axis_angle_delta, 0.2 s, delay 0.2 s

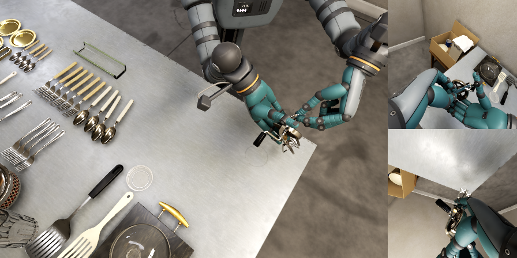R 575 -40 1038, 79 61 -4, -21 21 -96, 96, tips 15 -28 115, 23 120 118, 2 118 125, -14 119 117, -34 117 93. L 548 -8 1067, -11 -75 -65, -91 -18 37, 0, tips 13 -42 123, 20 -52 125, 4 -53 124, -10 -42 56, -22 -42 51. Camera 780 -293 1525, -45 8 -89, 15 99 2

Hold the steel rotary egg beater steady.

right position: -1.3 -1.7 0.3; rotation: 0.48 -0.80 -0.35 0.2; thumb: 0.1 -0.1 0.0; index: 0.0 0.0 0.0; middle: 0.2 1.1 -0.7; ring: 0.1 0.0 0.0; little: 0.0 0.1 -0.1
left position: 0.0 0.0 0.0; rotation: 0.02 0.71 0.70 0.2; thumb: 0.6 -2.6 -1.4; index: 0.0 1.6 -0.7; middle: 0.2 1.2 -0.6; ring: 0.0 0.0 0.0; little: 0.1 0.1 0.1
